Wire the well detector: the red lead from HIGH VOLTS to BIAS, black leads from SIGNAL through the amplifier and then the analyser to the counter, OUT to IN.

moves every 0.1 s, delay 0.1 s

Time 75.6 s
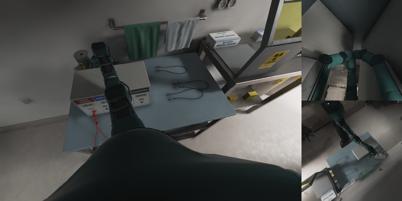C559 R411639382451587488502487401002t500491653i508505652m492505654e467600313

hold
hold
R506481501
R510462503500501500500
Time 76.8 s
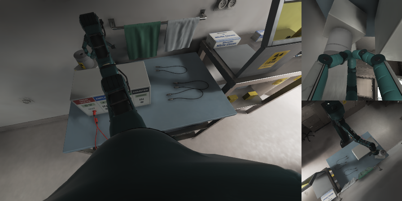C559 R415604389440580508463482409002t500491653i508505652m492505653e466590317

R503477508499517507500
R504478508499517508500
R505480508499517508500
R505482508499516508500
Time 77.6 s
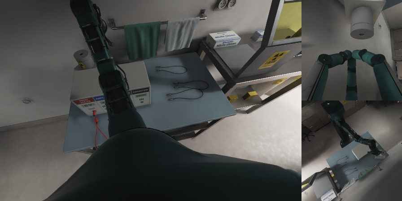C559 R419587397435565539429465439002t500491653i508505652m492505653e465586318

R509488509499516509500
R509489509499516509500
R509490509499516509500
R511492509499516509500
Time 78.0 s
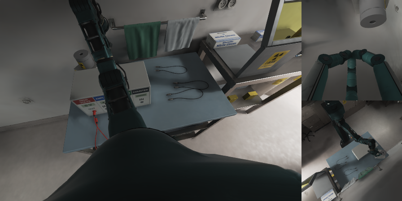C559 R423581402438555556422452461002t500491653i508505652m492505653e465585318

R511493508499516510500
R512494508499516510500
R513495509500516509500
R513496508500516509500
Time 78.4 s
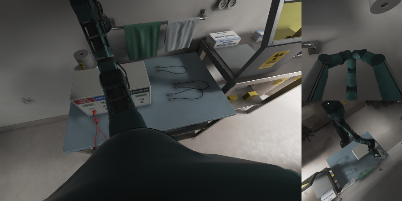C559 R428579406445548568422442478002t500491653i508505652m492505653e466585319

R513497508499516510500
R514498508499516510500
R515499507499516510500
R516500507500516510500
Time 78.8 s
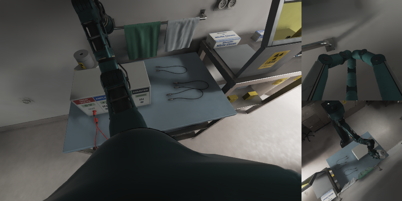C559 R435578410456542580429430498002t500491653i508505652m492505653e467586319

R516501507500516509500
R516502506500516509500
R517503505500516509500
R517504505500516510500
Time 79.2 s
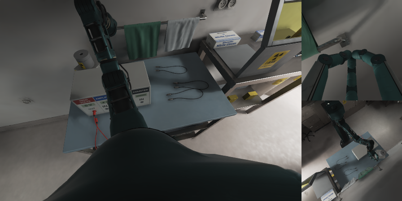C559 R443578413471537589441420514002t500491653i508505652m492505653e468587319

R517504504500516510500
R518505503500516509500
R518506503500516509500
R517506502500516509500
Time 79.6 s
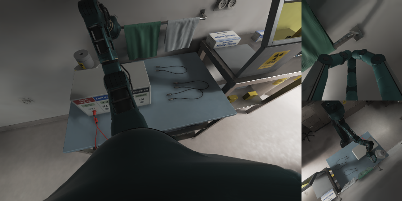C559 R452581415491534594461412528002t500491653i508505652m492505653e469589319

R517507501501516509500
R518507500501516510500
R518507499501516510500
R517507499501516509500
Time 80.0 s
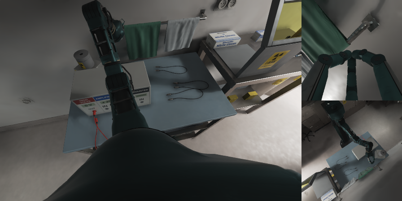C559 R460584415509532594482408534002t500491653i508505652m492505653e470590319

R517507498501516509500
R517508497501516509500
R516508496501517509500
R516508495502517509500
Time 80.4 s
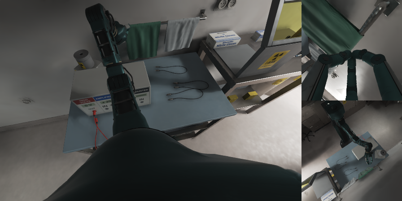C559 R468587413528534590504406534002t500491653i508505652m492505653e471591319

R515507494502516509500
R513506494502515508500
R508504496501509505500
hold
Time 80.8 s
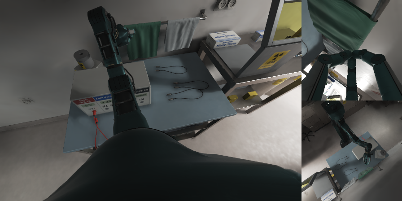C559 R473590411540535585518406530002t500491653i508505652m492505653e471593318

hold
hold
R505502496501507504500
R511505493502514508500
R512507491502516509500
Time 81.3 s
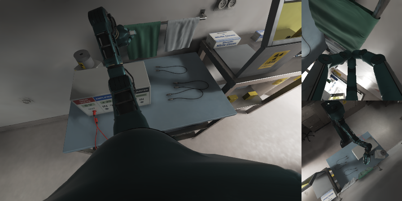C559 R475590410545536582524407528002t500491653i508505652m492505653e472593318

R511506491503516509500
R510505490503517509500
R510505489503517509500
R508505489503516509500
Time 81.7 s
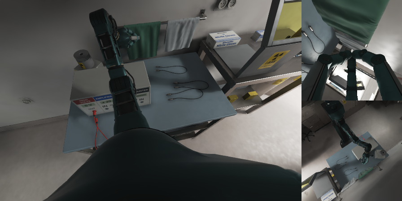C559 R480593406559540570543411515002t500491653i508505652m492505653e472594318

R507505489503516509500
R506504488504516509500
R505503488504515509500
R504503488504515509500
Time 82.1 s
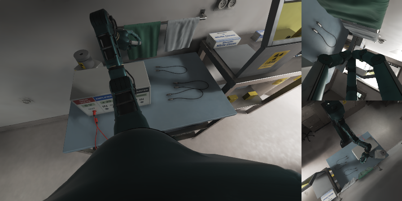C559 R484596400568546557557418499002t500491653i508505652m492505653e472595318

R503502489503515509500
R501501493502509505500
R501500497501503502500
hold
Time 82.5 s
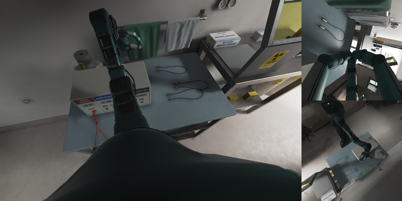C559 R485597396572551547563424486002t500491653i508505652m492505653e472595318

hold
B499500500
B492500500
B480500500
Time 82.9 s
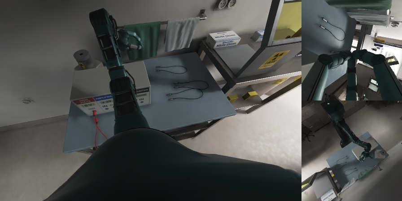C559 R485597396572551547564424485002t500491653i508505652m492505653e473595317

B474500503
R501496495 B479500506
B491500508
B499500509
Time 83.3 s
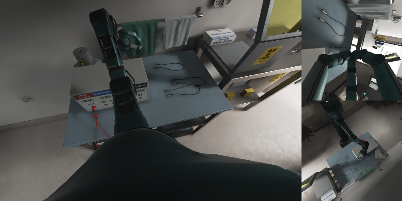C559 R485596396572551547564425485002t500491653i508505652m492505653e471595320

B502500511
B501500515
B500500522
R500496496 B499500530
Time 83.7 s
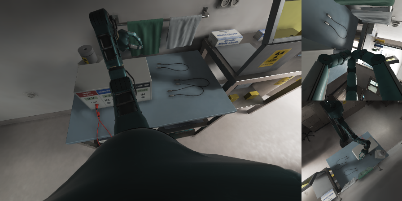C559 R485597396572552547564424486002t500491653i508505652m492505653e471595316

B500500538
R498501502 B500500544
R498502502 B500500549
B500500555
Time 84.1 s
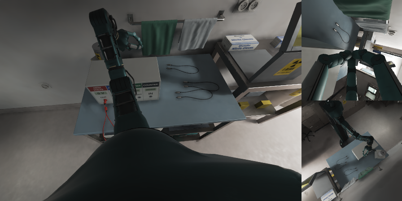C559 R484597396572551547564424486002t500491653i508505652m492505653e470594317

B500500560
B499500564
R499500500 B499500568
B500500572
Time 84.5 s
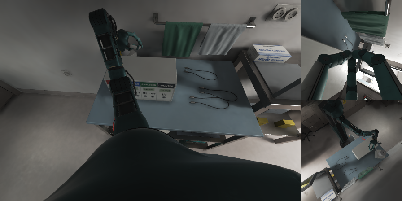C559 R484597396572551547564424485002t500491653i508505652m492505653e469595317

B500500576
B499500578
B499500580
R500499499 B500500582
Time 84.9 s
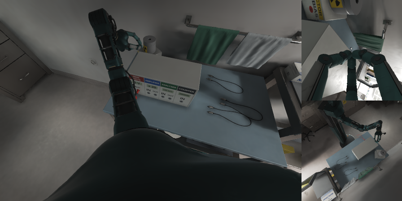C559 R484597396572551547564424485002t500491653i508505652m492505653e469594316

B500500583
B499500584
B499500584
B500500583
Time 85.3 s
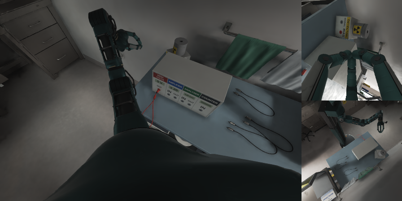C559 R484597396572551547564424486002t500491653i508505652m492505653e469594316

B500500582
B499500580
B499500578
B500500575
